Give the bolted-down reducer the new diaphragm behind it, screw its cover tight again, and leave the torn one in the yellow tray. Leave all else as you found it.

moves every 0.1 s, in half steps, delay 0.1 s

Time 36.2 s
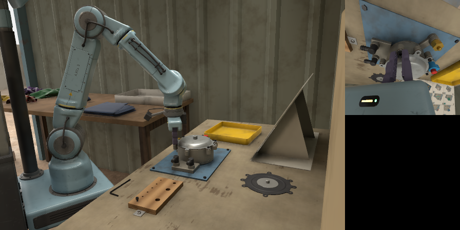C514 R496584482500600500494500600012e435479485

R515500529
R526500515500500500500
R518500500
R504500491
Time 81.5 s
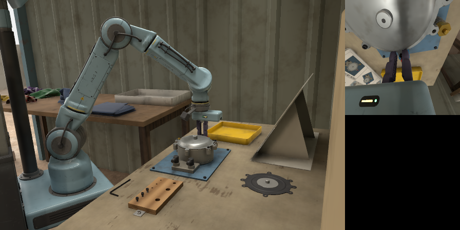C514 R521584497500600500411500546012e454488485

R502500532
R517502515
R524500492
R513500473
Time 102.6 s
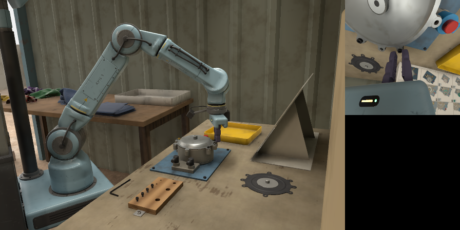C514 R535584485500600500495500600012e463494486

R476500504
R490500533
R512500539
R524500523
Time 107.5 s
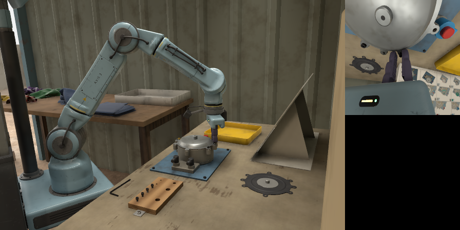C514 R532584485500600500495500600012e461493486

R514500536
R525500517
R520500490
R506500470
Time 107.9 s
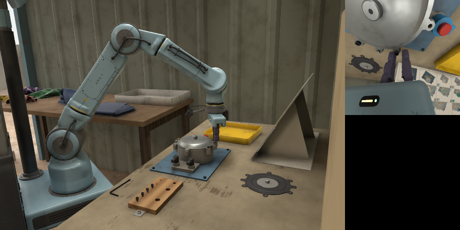C514 R535584486500600499495501600013e463494487

R494500477
R489500495500500500488
R491500500
R496500503
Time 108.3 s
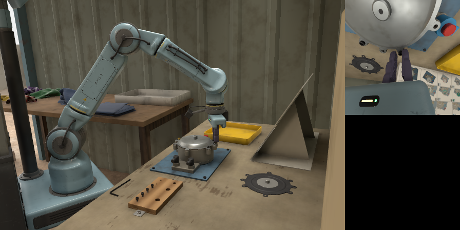C514 R533584485500600500495500600009e462493486

hold
R500500500500492500500
R498498499500454500500
R497496501500420500500
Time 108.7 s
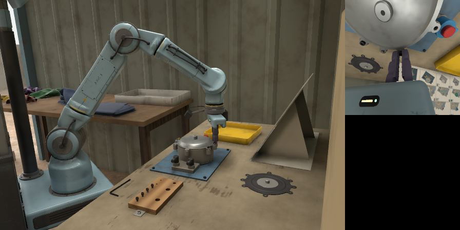C514 R533584485500600500488500599007e462493486

R498494499500442500500
R498494499500478500500
hold
hold
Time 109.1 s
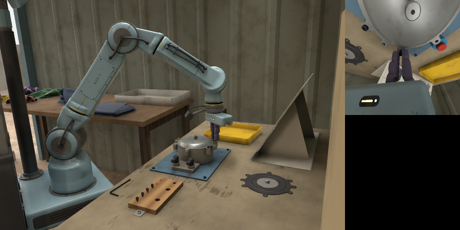C514 R533583484500600500454500589007e461492483

hold
R498476499
R492456494
R473454473504504502500
R453470450507508504500
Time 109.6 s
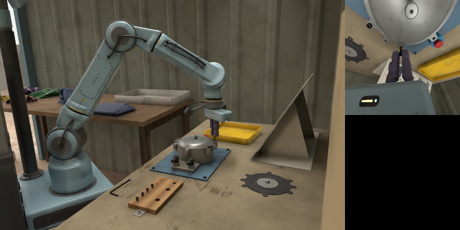C514 R532578484500600500455500589007e458491482

R433484432509510504500
R424496423511510505500
R421508419513512506500
R420514418511512505500
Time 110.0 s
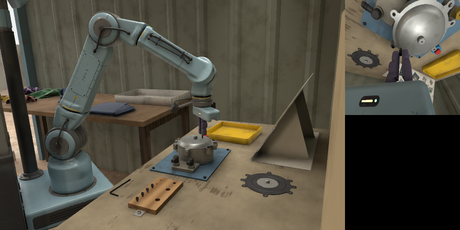C514 R519574470498600507461493592007e448485476

R421520419511510505500
R421524419511510505500
R423532420511512505500
R427538426511510505500
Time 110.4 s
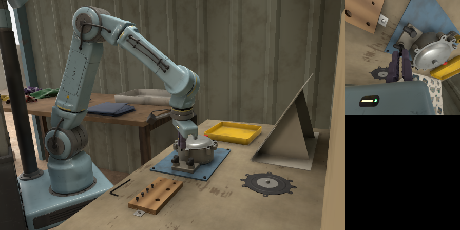C514 R501578453495599516470483594007e440482469

R434544430510510503500
R441548438508508502500
R461546461505504503500
R484540483502502501500
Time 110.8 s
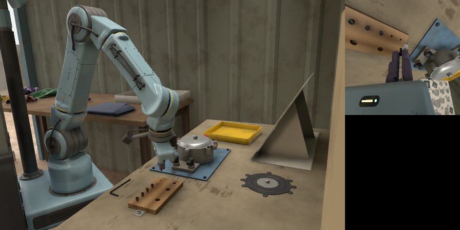C514 R486587438495597524477475594007e439483461

R495526496
hold
hold
hold
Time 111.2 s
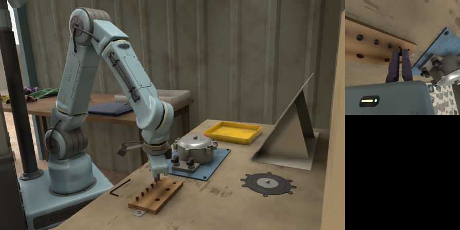C514 R483593436494597525478474594007e442485458

R500502500
R499504502
R499506502
R500506500
R501504498
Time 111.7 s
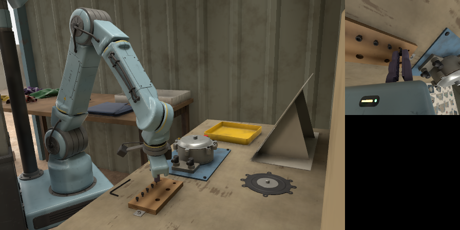C514 R483594436494597525478475594007e442485458

R502502496
R501502498494500499500
R500504500480500495500
R500504504472500493500
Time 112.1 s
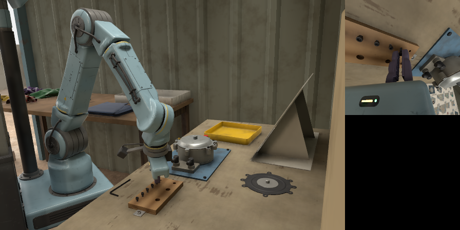C514 R484595435495598521478478595007e442484459

R500504504471500495500
R498504504474500494500
R498508504482500496500
R501510503
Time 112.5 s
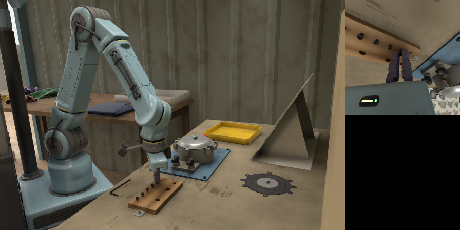C514 R483596436499600503477497597007e440483465

R502508501
hold
hold
R500500500500500500510
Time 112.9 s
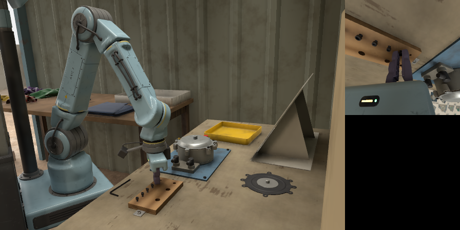C514 R483597436500600500478500597007e441483466

R500500500500500500507
hold
hold
hold
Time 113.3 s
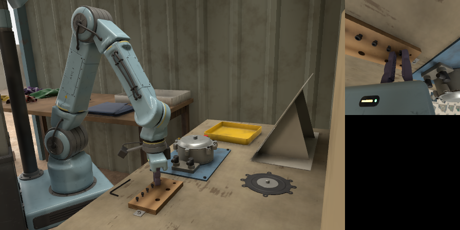C514 R483597436500600500478500597014e441483466

R499500502
R501490507500504500500
R510468512500514500500
R526452519500530500500
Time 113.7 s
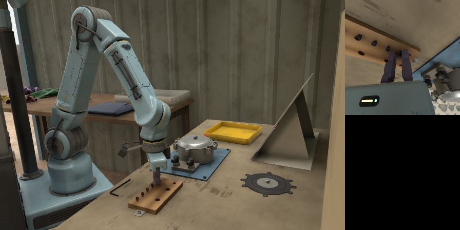C514 R484595437500600500480500598014e439482467

R549450533500556500500
R565452545500576500500
R571462550501584498500
R573474551501586498500
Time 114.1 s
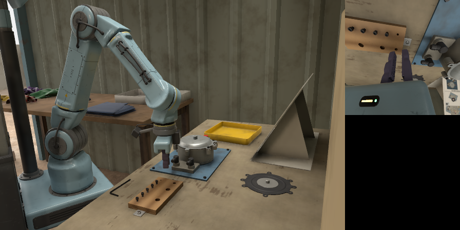C514 R493586444500600500518500598014e439481473

R574480554500590500500
R576484555500592500500e542518532
R579486556500596500500
R580492555501596498500
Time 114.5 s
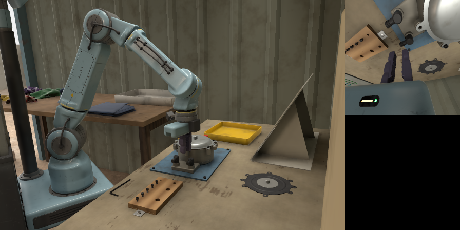C514 R509581455500600499576500566014e447484480

R576498555501590498500
R553510537501566498500
R533516523501540498500
R514512509500518500500
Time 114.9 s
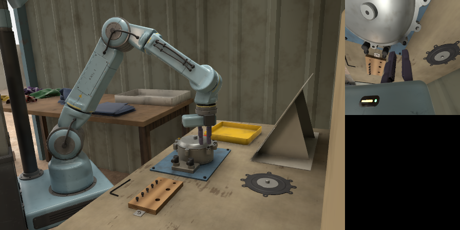C514 R526581466500600499600500504014e459491490

hold
hold
hold
hold
R498510499
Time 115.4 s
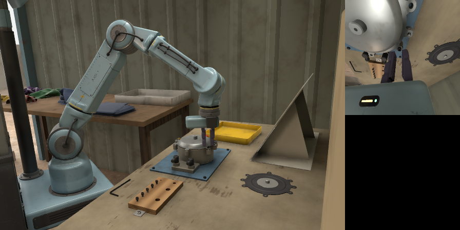C514 R527582467500600499600500500014e459492491

R498518499503500499486
R500514500
hold
hold
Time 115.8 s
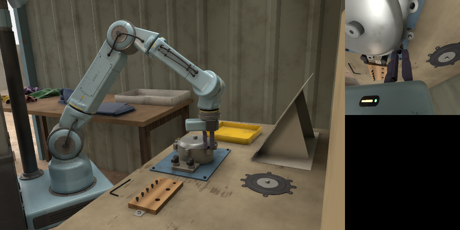C514 R526584467500600501600500500008e460492490

hold
hold
R503500499498492499500
R504500502498456499500
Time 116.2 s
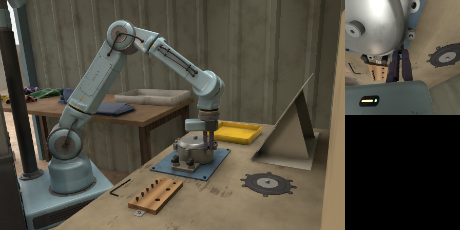C514 R526584467500600501600500500007e460492490

R503500504500420500500
R503500504500402500500
R502500505500398500500
R502500505500398500500
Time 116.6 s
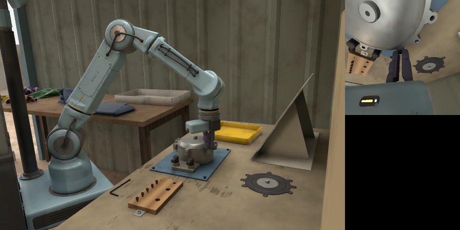C514 R526584467500600500588500548006e459491486

R500500504500412500510
R501500503500474500505
R503500499500538500500
R504500497500570500500
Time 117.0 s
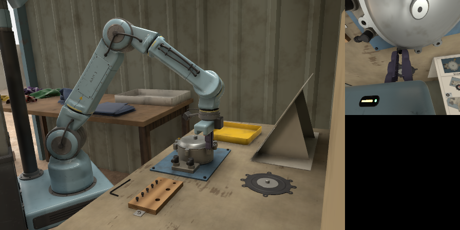C514 R527584468500600500555500584012e459491483

R503500495501572498500
R495500491501544498500
R488500488500516500500
R482500500
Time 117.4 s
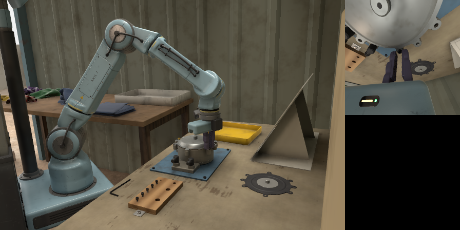C514 R527584467501600501584499555012e459491485

R479500512
R495500524
R517500524
R530500506
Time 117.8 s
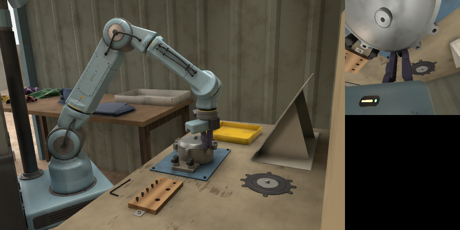C514 R526584470501600500584499554012e458490487

R525500485
R502500477
R481500480
R472500498
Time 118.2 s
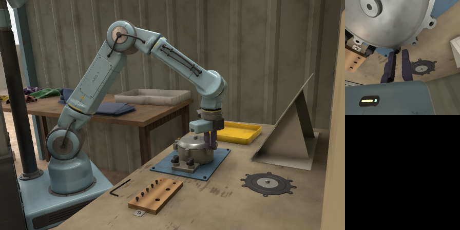C514 R528584467499600500584501554012e460492486

R478498514
R495498524
R520500523
R530500506
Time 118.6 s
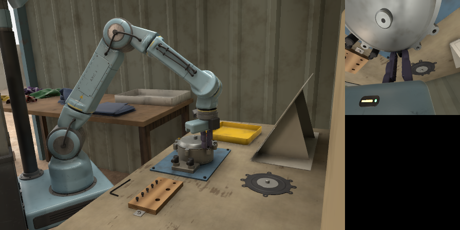C514 R526584470501600500584499554012e458490487

R524500487
R504500478
R483500480
R473500496
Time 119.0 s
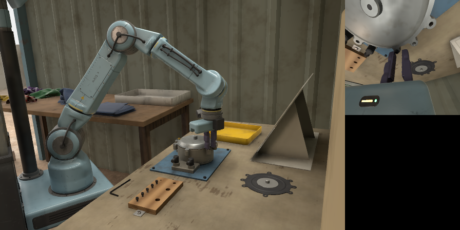C514 R528584467499600500584500554012e459491486

R478500514
R494500526
R520500523
R531500504
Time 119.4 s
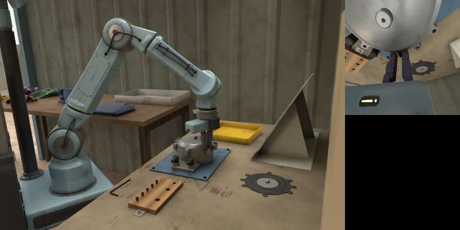C514 R526584470501600500584499554013e459491487

R524500487500498500500
R502498479
R483500480
R472500498
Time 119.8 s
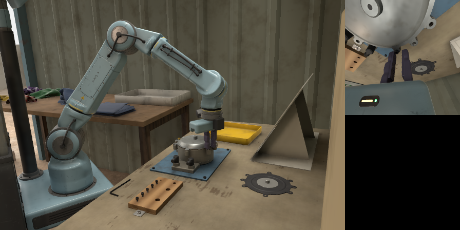C514 R527584467499600500584501554012e459491486

R478500514
R495500524
R520500523
R530500506
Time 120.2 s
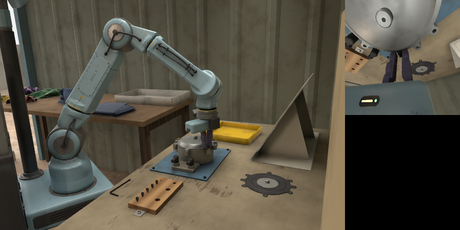C514 R526584470501600500584499554012e458490487

R526500488
R510500485
R495500491
R492500498
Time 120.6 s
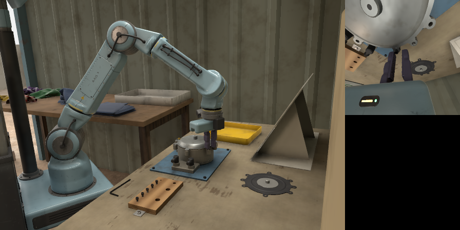C514 R528584468499600500584501554014e461492486

R496500498
hold
hold
R494500495
